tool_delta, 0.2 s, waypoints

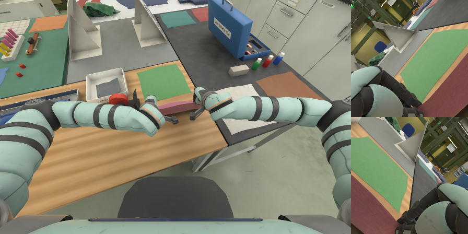R 89 455 354, -6 97 25, -20 -26 94, 0, tips 13 32 105, 18 41 105, 4 40 105. L -91 457 314, -6 97 25, 20 26 -95, 0, tips 12 -31 105, 17 -43 106, 3 -41 106. Base. Head 0 52. Camera 1351, 0 86 51, 100 0 0

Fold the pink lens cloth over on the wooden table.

R500476513495499500500t503525489i498484492m500495497 L500524514504500500500t503474488i499516492m501509495 B500500500
